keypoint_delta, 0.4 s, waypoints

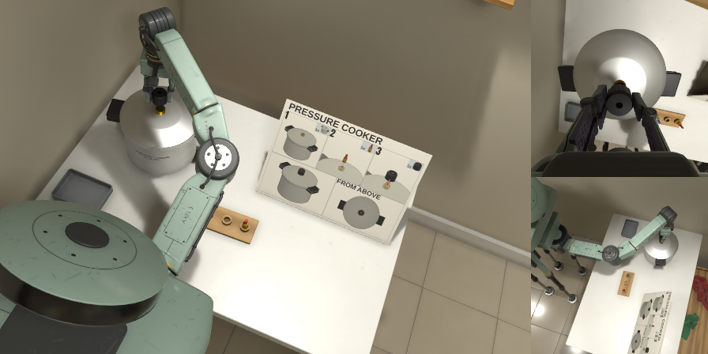R -128 1190 1036, 0 100 0, 100 0 -9, 40. Base. Camera 2185, 11 83 55, 99 -13 0

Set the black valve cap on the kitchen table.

R493486441510499500493499501 B500500500
